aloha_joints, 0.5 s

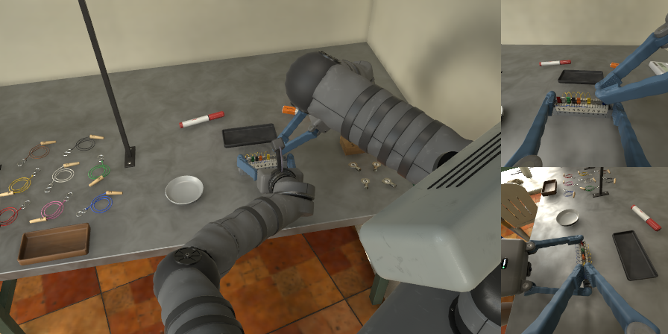R joints 101 -6 125 91 -35 -110 74, 596 -356 921, 42 57 -71, 81 -59 0, 1. L joints 73 -17 -110 64 23 -59 -79, 611 -322 888, 78 -47 -42, -58 -80 -16, 115. Camera 27 278 1705, 52 -48 -71, -71 -70 -4
[1.280, -0.301, -1.914, 1.120, 0.402, -1.023, -1.375, 0.93, 1.771, -0.108, 2.173, 1.593, -0.614, -1.925, 1.299, 0.01]

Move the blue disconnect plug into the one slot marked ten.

[1.275, -0.303, -1.917, 1.111, 0.402, -1.013, -1.374, 0.85, 1.755, -0.103, 2.178, 1.584, -0.607, -1.919, 1.291, 0.00]
